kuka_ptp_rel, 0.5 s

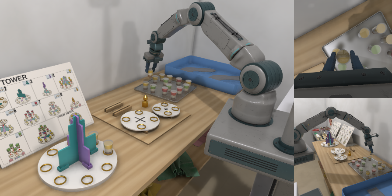R joints 28 57 -2 67 2 39 1, 683 -353 126, 25 -16 -96, -51 -86 1, 37. Torso joints 580. Camera 29 962 630, 41 -81 -43, -88 -47 6

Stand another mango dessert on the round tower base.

PTP_REL {A1 -8.77, A2 -10.48, A3 0.32, A4 14.90, A5 -1.58, A6 -4.25, A7 2.54}
GRIP(31.4)
